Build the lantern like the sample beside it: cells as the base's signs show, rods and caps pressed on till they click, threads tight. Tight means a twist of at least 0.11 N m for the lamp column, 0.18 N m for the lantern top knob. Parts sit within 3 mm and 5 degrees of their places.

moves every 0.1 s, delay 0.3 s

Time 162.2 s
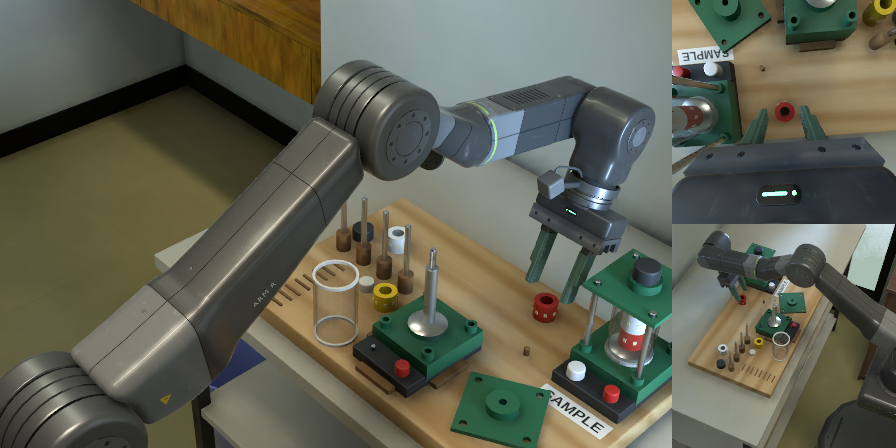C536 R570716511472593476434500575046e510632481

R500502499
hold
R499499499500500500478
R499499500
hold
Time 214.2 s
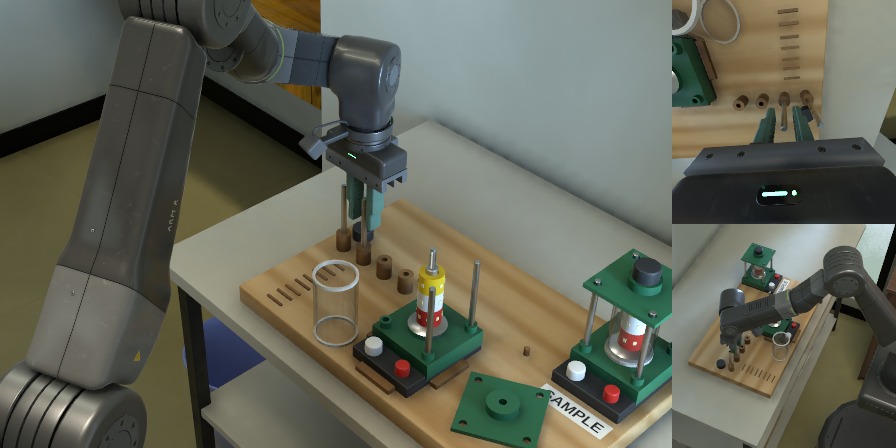C536 R510708540500600500434500575014e465596480

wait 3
R500492499
R500484499
R500476498
R500474495
R501478485
R503485474
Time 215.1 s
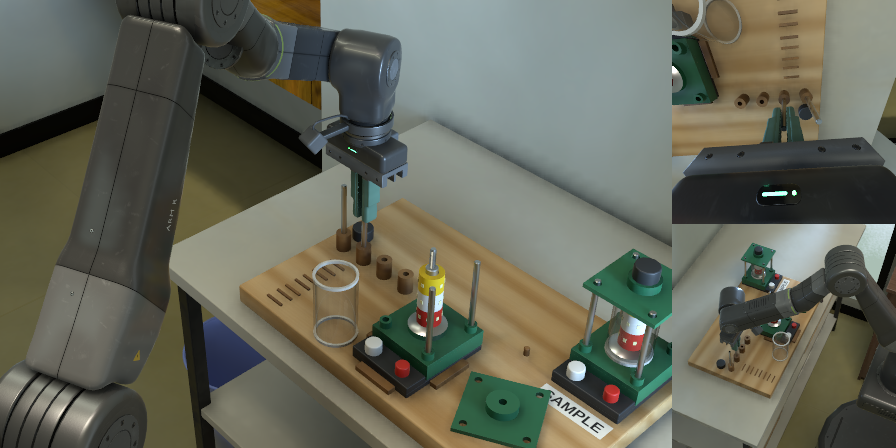C536 R510705540500600500434500575007e464594479

R506491461
R507495451
R507497446
R507498446
R507498450
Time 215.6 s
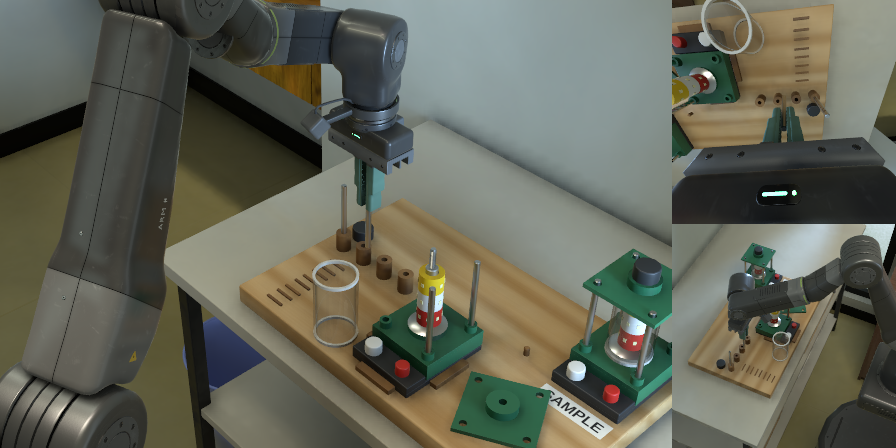C536 R512695530500600500434500575007e462587469

R506498457
R504498467
R502499478
R501499489
R500499497
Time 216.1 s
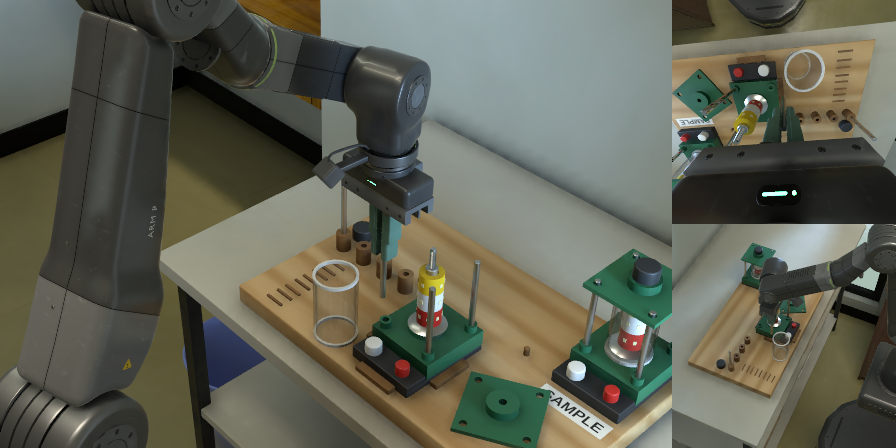C536 R515695503500600500434500575007e461580453

hold
hold
hold
hold
R499499500
hold
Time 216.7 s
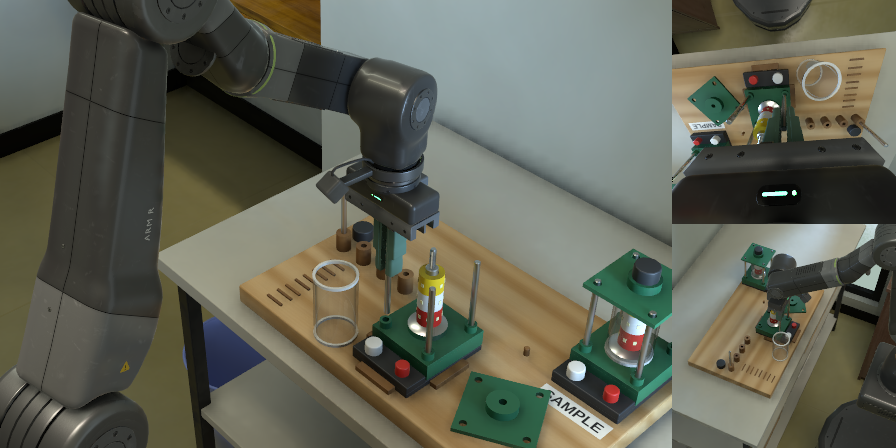C536 R516694497500600500434500575007e460579450

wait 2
R499502500
R499505500
R499506499501500500500
R500507499
R500508499
R499509499
R499508499
